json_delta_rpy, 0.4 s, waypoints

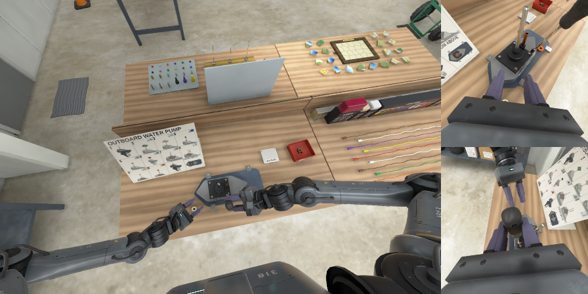R 229 -55 274, 9 78 -62, 96 11 27, 33. L 255 94 168, 37 -67 -64, -87 -49 0, 42. Base. Head -12 69. Camera 215 -11 966, 36 -7 -93, -20 -98 0

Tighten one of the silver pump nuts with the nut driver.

{"right": {"position": {"x": 0.2, "y": -6.8, "z": -16.4}, "rotation": {"roll": -1.3, "pitch": -1.5, "yaw": 2.6}, "grip": 0.00}, "left": {"position": {"x": 0.8, "y": -0.1, "z": 0.7}}, "base": {"forward": 0.1, "left": -0.1, "turn_left": 0.0}}
